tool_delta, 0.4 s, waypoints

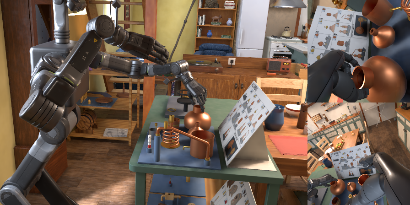R -7 164 1125, 27 52 81, 95 1 -32, 96, tips 15 -12 123, 21 106 124, 4 106 125, -13 107 122, -28 104 102. L 239 481 1490, 32 94 14, -48 3 88, 31, tips 16 -16 124, 18 -79 125, 7 -44 69, -10 -40 61, -21 -39 55. Base. Camera 609, 1 30 96, 100 -3 0

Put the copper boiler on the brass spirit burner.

R500499500500500500500 L455544447496499489486t503466490i502535490m500500495r500499497l500499497 B500500500
